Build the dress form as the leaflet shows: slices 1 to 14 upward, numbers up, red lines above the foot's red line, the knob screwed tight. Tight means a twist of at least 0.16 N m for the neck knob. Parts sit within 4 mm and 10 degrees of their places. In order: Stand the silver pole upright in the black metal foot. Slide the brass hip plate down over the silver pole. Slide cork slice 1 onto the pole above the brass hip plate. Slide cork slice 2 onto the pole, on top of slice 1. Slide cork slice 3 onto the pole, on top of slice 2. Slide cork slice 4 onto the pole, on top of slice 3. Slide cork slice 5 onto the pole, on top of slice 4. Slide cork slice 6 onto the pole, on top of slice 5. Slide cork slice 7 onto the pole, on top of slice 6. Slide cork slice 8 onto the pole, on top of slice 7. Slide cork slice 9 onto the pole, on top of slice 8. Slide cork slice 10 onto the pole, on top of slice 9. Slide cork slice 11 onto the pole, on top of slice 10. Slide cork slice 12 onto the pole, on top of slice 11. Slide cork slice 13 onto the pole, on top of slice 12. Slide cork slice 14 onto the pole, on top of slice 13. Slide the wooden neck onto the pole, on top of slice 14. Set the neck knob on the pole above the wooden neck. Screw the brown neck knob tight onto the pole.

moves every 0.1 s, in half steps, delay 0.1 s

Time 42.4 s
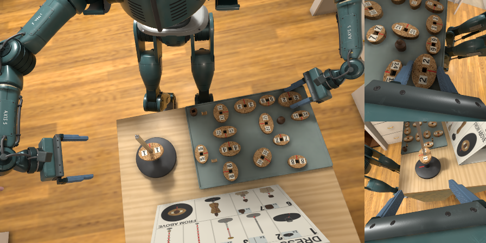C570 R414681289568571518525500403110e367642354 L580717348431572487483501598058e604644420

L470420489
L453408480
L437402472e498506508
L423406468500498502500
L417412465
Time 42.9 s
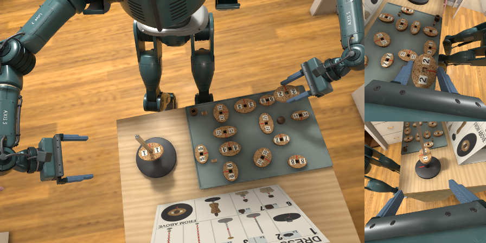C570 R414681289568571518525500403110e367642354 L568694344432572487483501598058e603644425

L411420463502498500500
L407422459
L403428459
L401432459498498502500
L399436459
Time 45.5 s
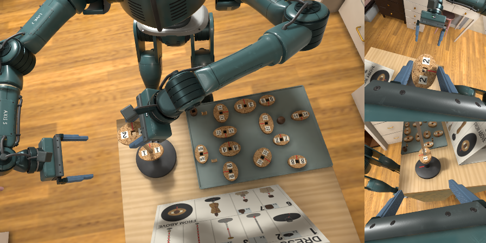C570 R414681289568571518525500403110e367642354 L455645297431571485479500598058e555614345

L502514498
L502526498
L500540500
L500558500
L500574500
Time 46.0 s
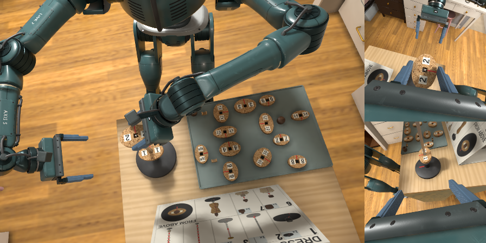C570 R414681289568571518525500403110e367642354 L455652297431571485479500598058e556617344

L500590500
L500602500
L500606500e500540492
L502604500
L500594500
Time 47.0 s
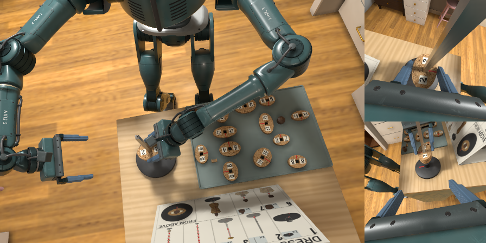C570 R414681289568571518525500403110e367642354 L455695296431571485478500598058e556637341

hold
hold
hold
L500500500500500500510
hold
hold
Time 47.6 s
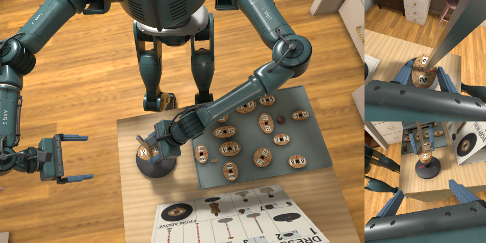C570 R414681289568571518525500403110e367642354 L455695296431571485478500598063e556637341

hold
L508492502
L524480507
L547470518
L571468530
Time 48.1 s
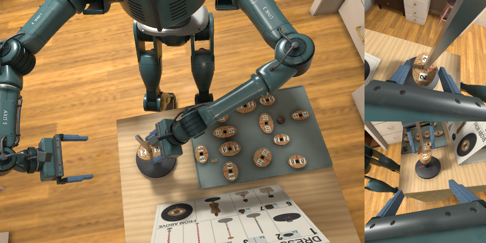C570 R414681289568571518525500403110e367642354 L458693297431571485478500598068e558636342

L593474543
L608482554500502500500e596492571
L614494562e597500585
L616504568502504498500e591510595
L614514570e583520605
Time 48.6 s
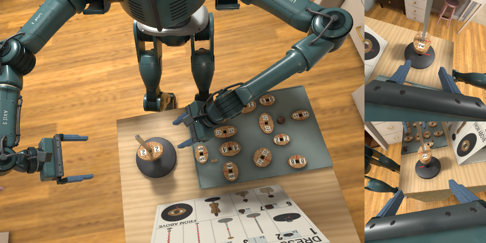C570 R414681289568571518525500403110e367642354 L483687309431571485478500598068e582633358

L614520570e572520612
L612526570
L610532570500504498500
L610540570
L608546568
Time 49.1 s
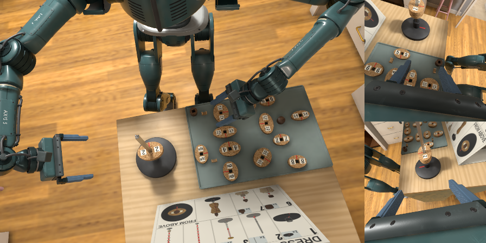C570 R414681289568571518525500403110e367642354 L513693327432572486480501598068e600639389

L596550563502504500500
L580552555
L561550540
L537544523
L518532511
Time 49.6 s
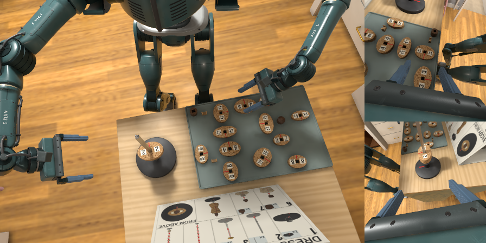C570 R414681289568571518525500403110e367642354 L537706342432572487482501598068e604641414

L506514502500500498500
hold
hold
L500500500
L500512500
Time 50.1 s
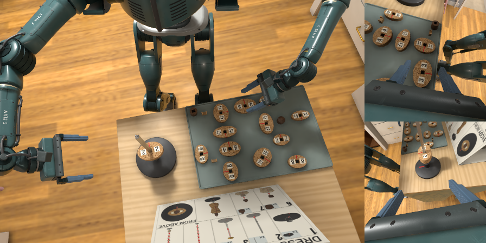C570 R414681289568571518525500403110e367642354 L539710344432573487482501598068e604641414

L500534500
L500546500
L500546500
L500534500
L500516500
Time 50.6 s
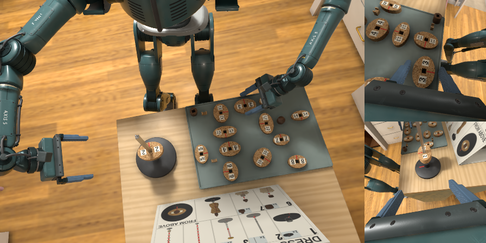C570 R414681289568571518525500403110e367642354 L539718344432573487482501598068e604642410

L500504500
L500500500
hold
L500500500500500500483
hold
hold
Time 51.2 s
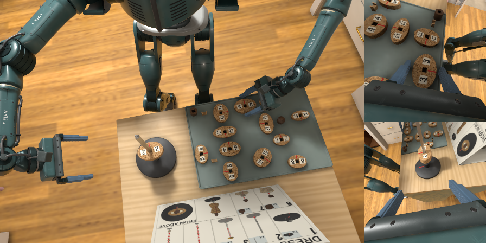C570 R414681289568571518525500403110e367642354 L539720344432573487482501598064e604642409

hold
hold
L500500500500500500493
L500488500500500500504
L498468498
L492440494
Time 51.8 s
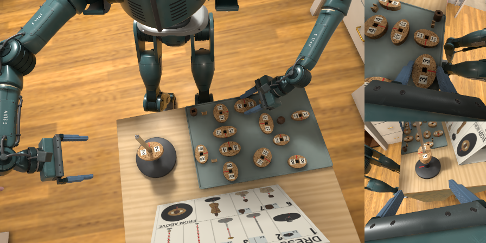C570 R414681289568571518525500403110e367642354 L539718344432573487482501598056e604642409

L482416489
L469398483
L455388475
L443388468
L433392462500498500500
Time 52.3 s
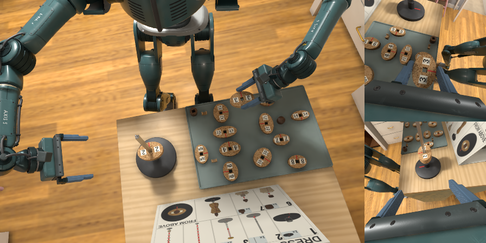C570 R414681289568571518525500403110e367642354 L531693339433573487482501598056e604641412

L425398458
Re498500500 L419404453500498502500e485470409
L416408449500498502500e475458401
L412414447
L406422447500496500500
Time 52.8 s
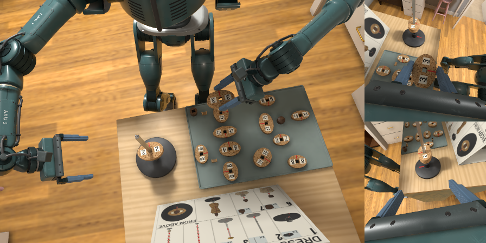C570 R414681289568571518525500403110e367642354 L510666327433573487481500598056e601635390

L404426445
L400432443
L396440441500498502500e423448411
L394450439e413454417
L392462436498496502500e404460425
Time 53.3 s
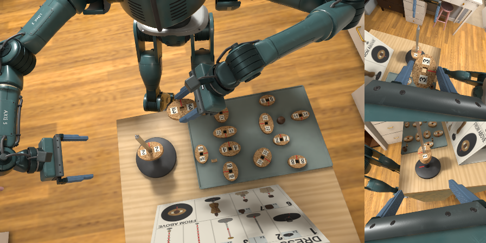C570 R414681289568571518525500403110e367642354 L482648312433573486480499598056e583621363

L396478439
L406492443
L425504456
L449512468
L473512481
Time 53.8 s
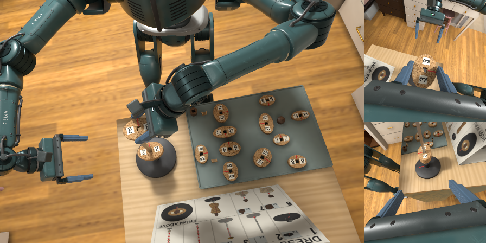C570 R414681289568571518525500403110e367642354 L458644298432572485478499598056e559615346

L490508492
hold
hold
hold
L500518500
L500538500
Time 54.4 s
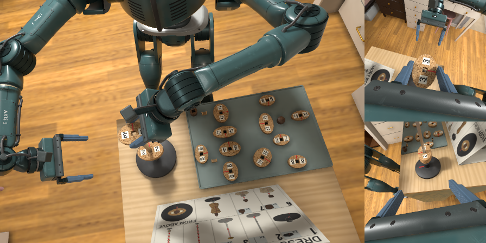C570 R414681289568571518525500403110e367642354 L455645297432572485478500598056e555616344

L502556500
L502566500
L500582500e504528494
L500596500
L500604500500500498500
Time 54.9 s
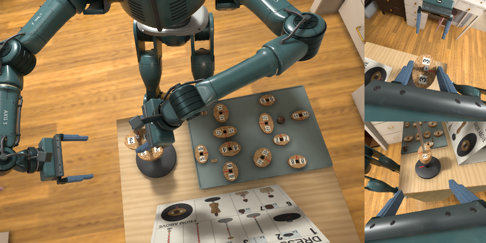C570 R414681289568571518525500403110e367642354 L455661297432572485478500598056e557622343

L500604500
L500594500
L500582500
L502560500
L500540500
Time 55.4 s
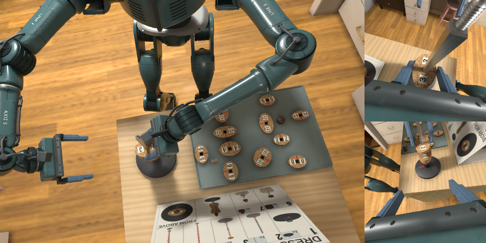C570 R414681289568571518525500403110e367642354 L455687296433573485478500597056e556634341

L500518500
L500506500
hold
hold
hold
L502500500500500500510
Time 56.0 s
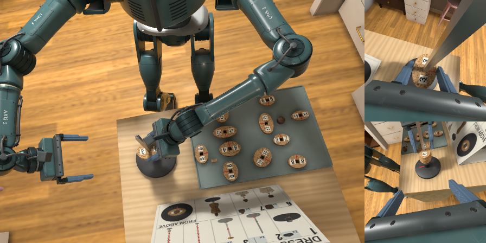C570 R414681289568571518525500403110e367642354 L455692296433572485478500597056e556637341

L502500500500500500509
L500500500
hold
L506494502
L520482505
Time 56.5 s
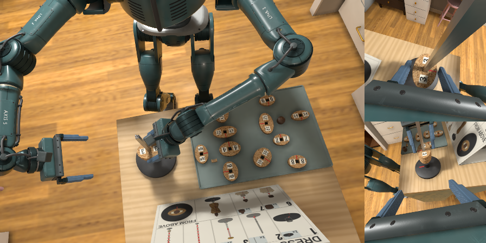C570 R414681289568571518525500403110e367642354 L455692296433572485478500597065e556637341

L540472507
L562468510e553484528
L584472511e569488540
L604484513500502500500e580504553
L614500514502504500500e582518561
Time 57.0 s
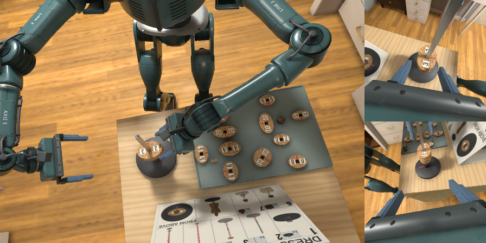C570 R414681289568571518525500403110e367642354 L469686298433572484477500597065e568633347

L618516512e576520564
L616530510500504500500e564524562
L612540510500504500500e554526560
L606550507500504500500e544526555
L602556507500504500500
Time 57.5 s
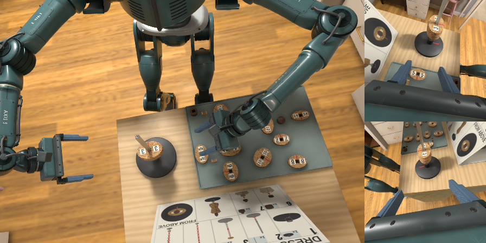C570 R414681289568571518525500403110e367642354 L500691301432572486480500598065e587639364

L588560507
L568562504500502500500
L546556501
L526544501
L510526500
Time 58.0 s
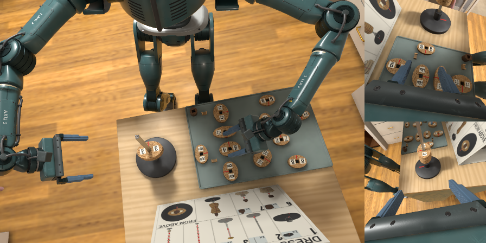C570 R414681289568571518525500403110e367642354 L521706302432572487482501598065e593646373

L502510500
L500502500
hold
hold
L500522500500502500496
L500544500
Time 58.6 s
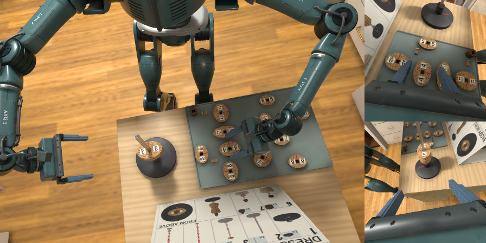C570 R414681289568571518525500403110e367642354 L523710303432572487482501598065e593647373

L500550500
L498542498
L500526498
hold
L500500500
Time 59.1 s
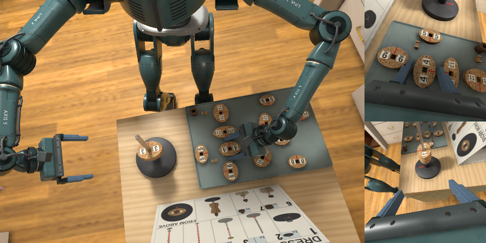C570 R414681289568571518525500403110e367642354 L522721302432572488483500599061e591652371

hold
L500500500500500498486
hold
hold
hold
L500496500
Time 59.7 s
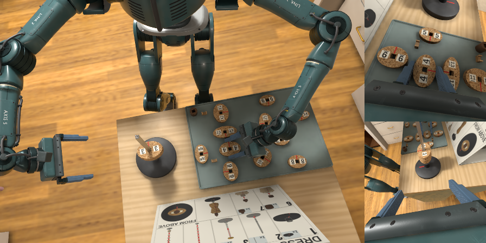C570 R414681289568571518525500403110e367642354 L523721302433573488483501599052e591651371

L498478500500500500493
L498458500500500500504
L492432500e510468508
L486410498e508458504
L474392497
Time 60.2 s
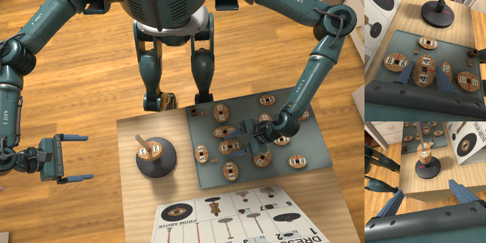C570 R414681289568571518525500403110e367642354 L521709302432573488483501599052e592648372

L464384497502498502500
L454382497
L446384494500498500500
L436388494
L428394494500498500500
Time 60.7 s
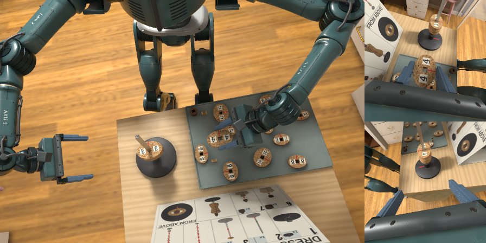C570 R414681289568571518525500403110e367642354 L510678301432573487482500598052e591637370

L422400491e463452459
L414404491500498502500e455448457
L406414491e446450452
L400424489500498500500
L392438489
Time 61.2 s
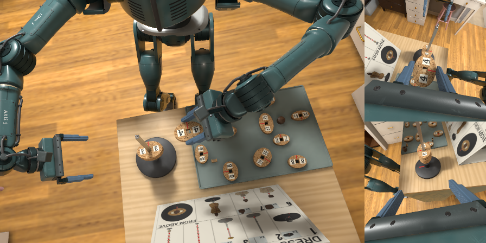C570 R414681289568571518525500403110e367642354 L486652300432572487481499598052e580625358

L388454490498496500500
L394476491
L408494491
L434508492500500502500e451490478
L458512495
